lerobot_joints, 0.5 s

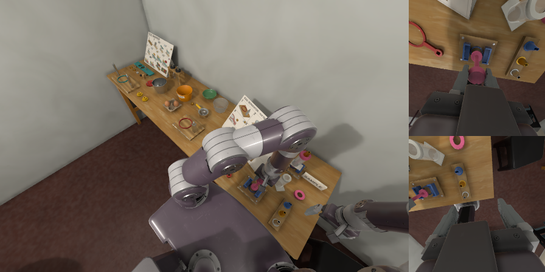R joints 10 19 28 117 0 16 -10, 355 -241 1052, 0 0 -100, 0 -100 0, 94. L joints -29 40 26 102 0 12 29, 367 16 965, 0 0 -100, -1 -100 0, 38. Torso joints 870. Base. Camera -7 49 1734, 40 40 -83, 71 -71 0
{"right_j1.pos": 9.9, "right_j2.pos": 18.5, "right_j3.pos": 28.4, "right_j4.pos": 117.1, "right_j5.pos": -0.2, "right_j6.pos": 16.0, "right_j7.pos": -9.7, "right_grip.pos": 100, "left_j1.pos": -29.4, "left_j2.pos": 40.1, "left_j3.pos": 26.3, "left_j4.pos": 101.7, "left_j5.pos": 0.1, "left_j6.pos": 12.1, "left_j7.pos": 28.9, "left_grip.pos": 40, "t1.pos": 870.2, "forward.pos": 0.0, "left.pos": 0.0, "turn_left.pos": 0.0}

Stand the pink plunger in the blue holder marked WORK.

{"right_j1.pos": 9.9, "right_j2.pos": 18.5, "right_j3.pos": 28.4, "right_j4.pos": 117.1, "right_j5.pos": -0.2, "right_j6.pos": 16.0, "right_j7.pos": -9.7, "right_grip.pos": 100, "left_j1.pos": -28.8, "left_j2.pos": 43.1, "left_j3.pos": 26.9, "left_j4.pos": 99.6, "left_j5.pos": 0.0, "left_j6.pos": 10.6, "left_j7.pos": 28.4, "left_grip.pos": 0, "t1.pos": 870.2, "forward.pos": -0.1, "left.pos": -0.2, "turn_left.pos": 0.0}
